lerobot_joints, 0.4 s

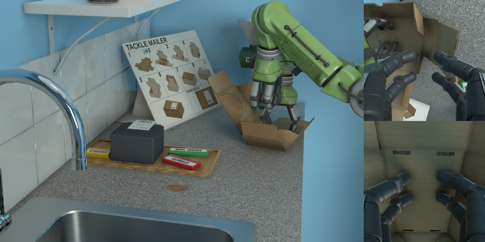R joints -14 -27 82 55 125 142 -41, 447 -108 18, 0 0 -100, -100 0 0, 35, tips 18 -26 147, 18 25 147, -18 25 147, -18 -26 147. L joints -9 -26 93 60 126 163 32, 454 61 150, 8 -32 -95, 9 95 -31, 24, tips 18 20 146, 18 -20 147, -18 -20 146, -18 20 146. Torso joints 740. Base. Camera 121 1423 532, 37 -88 -30, -92 -40 1
{"right_j1.pos": -13.6, "right_j2.pos": -27.5, "right_j3.pos": 82.4, "right_j4.pos": 54.6, "right_j5.pos": 125.0, "right_j6.pos": 141.6, "right_j7.pos": -41.5, "right_grip.pos": 28, "right_thumb_x.pos": 18.5, "right_thumb_y.pos": -25.9, "right_thumb_z.pos": 146.5, "right_index_x.pos": 18.4, "right_index_y.pos": 25.0, "right_index_z.pos": 146.6, "right_middle_x.pos": -18.4, "right_middle_y.pos": 25.4, "right_middle_z.pos": 146.6, "right_ring_x.pos": -18.4, "right_ring_y.pos": -25.7, "right_ring_z.pos": 146.5, "left_j1.pos": -9.0, "left_j2.pos": -25.8, "left_j3.pos": 93.0, "left_j4.pos": 59.7, "left_j5.pos": 126.4, "left_j6.pos": 163.2, "left_j7.pos": 31.6, "left_grip.pos": 19, "left_thumb_x.pos": 18.3, "left_thumb_y.pos": 20.1, "left_thumb_z.pos": 146.2, "left_index_x.pos": 18.4, "left_index_y.pos": -19.6, "left_index_z.pos": 146.5, "left_middle_x.pos": -18.4, "left_middle_y.pos": -19.9, "left_middle_z.pos": 146.4, "left_ring_x.pos": -18.4, "left_ring_y.pos": 20.0, "left_ring_z.pos": 146.2, "t1.pos": 739.9, "forward.pos": 0.0, "left.pos": 0.0, "turn_left.pos": 0.0}

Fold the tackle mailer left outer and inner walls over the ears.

{"right_j1.pos": -13.6, "right_j2.pos": -27.4, "right_j3.pos": 80.0, "right_j4.pos": 55.8, "right_j5.pos": 126.5, "right_j6.pos": 139.5, "right_j7.pos": -39.9, "right_grip.pos": 22, "right_thumb_x.pos": 18.5, "right_thumb_y.pos": -25.2, "right_thumb_z.pos": 146.6, "right_index_x.pos": 18.4, "right_index_y.pos": 18.0, "right_index_z.pos": 145.6, "right_middle_x.pos": -18.4, "right_middle_y.pos": 30.1, "right_middle_z.pos": 147.5, "right_ring_x.pos": -18.4, "right_ring_y.pos": -26.9, "right_ring_z.pos": 147.5, "left_j1.pos": -9.0, "left_j2.pos": -25.2, "left_j3.pos": 92.9, "left_j4.pos": 59.1, "left_j5.pos": 126.4, "left_j6.pos": 163.2, "left_j7.pos": 31.6, "left_grip.pos": 19, "left_thumb_x.pos": 18.3, "left_thumb_y.pos": 20.1, "left_thumb_z.pos": 146.2, "left_index_x.pos": 18.4, "left_index_y.pos": -20.0, "left_index_z.pos": 146.2, "left_middle_x.pos": -18.4, "left_middle_y.pos": -20.2, "left_middle_z.pos": 146.5, "left_ring_x.pos": -18.4, "left_ring_y.pos": 20.1, "left_ring_z.pos": 146.2, "t1.pos": 739.0, "forward.pos": 0.0, "left.pos": 0.0, "turn_left.pos": 0.0}
